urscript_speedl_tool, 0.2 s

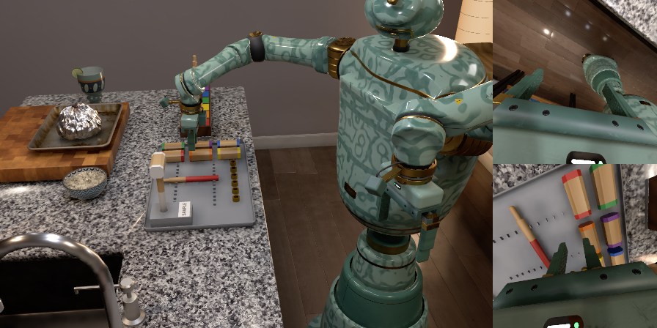R -184 751 1379, -5 99 9, 5 -9 99, 30. L 261 564 691, 0 100 0, -34 0 94, 110. Base. Camera 837, -1 52 86, 100 2 0

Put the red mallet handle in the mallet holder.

speedl(in_tool([-0.011, -0.160, 0.024, 0.12, -0.66, -0.21]), a=5) # right
rq_move(187) # right
speedl(in_tool([0.000, 0.000, 0.000, 0.00, 0.00, 0.00]), a=5) # left
rq_move(0) # left
set_base([0.000, 0.000, 0.00])
